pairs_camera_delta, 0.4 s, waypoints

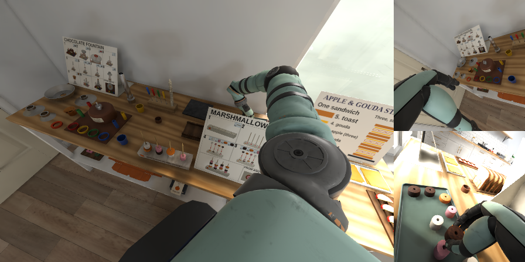R 297 -74 781, 19 47 86, 54 68 -49, 22, tips 13 21 104, 17 56 105, 4 56 105. L -350 -51 124, -7 63 78, 62 63 -46, 81, tips 13 10 103, 18 -89 104, 3 -90 105. Base. Head -39 47. Camera 606, 6 -62 -78

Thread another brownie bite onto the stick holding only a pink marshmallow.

R: position x=-102 y=-17 z=+3 rotation rx=-0.1 ry=-0.6 rz=-0.8 grip=-15 thumb thumb_x=+0 thumb_y=+8 thumb_z=-2 index index_x=+0 index_y=-6 index_z=-1 middle middle_x=+0 middle_y=-2 middle_z=-1 | L: position x=+0 y=+0 z=+0 rotation rx=+0.1 ry=+0.0 rz=+0.0 | base forward=+0 left=+0 turn_left=+0.0
